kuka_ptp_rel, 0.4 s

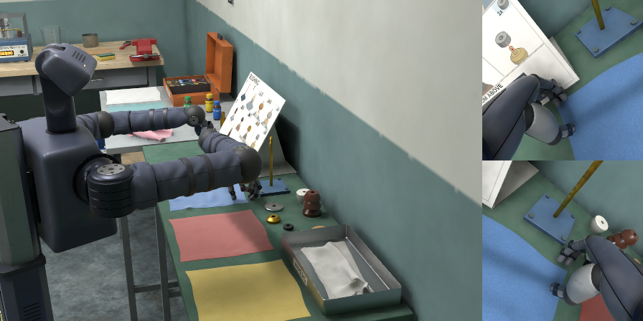R joints 89 12 -98 88 56 -87 103, 584 3 19, -4 5 -100, 92 -39 -6, 38, tips 15 25 124, 24 77 126, 6 79 126, -10 40 66, -21 39 60. L joints 73 41 -72 81 69 -62 17, 658 200 18, -7 -1 -100, -92 38 6, 38, tips 15 -24 125, 24 -79 125, 6 -75 126, -10 -40 66, -21 -39 59. Torso joints 617. Base. Camera -425 -1423 843, 54 76 -37, 81 -59 -2

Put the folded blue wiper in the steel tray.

R: PTP_REL {A1 1.44, A2 -0.32, A3 1.92, A4 1.74, A5 2.31, A6 -2.68, A7 -0.08}
R: GRIP(61.8)
R: SET_thumb({thumb_x 0.0, thumb_y -4.9, thumb_z 0.1})
R: SET_index({index_x 1.0, index_y -4.6, index_z 1.9})
R: SET_middle({middle_x -0.3, middle_y -7.5, middle_z 1.4})
L: PTP_REL {A1 1.55, A2 1.06, A3 0.61, A4 2.22, A5 0.52, A6 -3.18, A7 1.15}
L: GRIP(65.6)
L: SET_thumb({thumb_x 0.0, thumb_y 3.8, thumb_z -0.5})
L: SET_index({index_x 0.0, index_y 7.8, index_z 2.1})
L: SET_middle({middle_x 0.3, middle_y -0.1, middle_z -0.6})
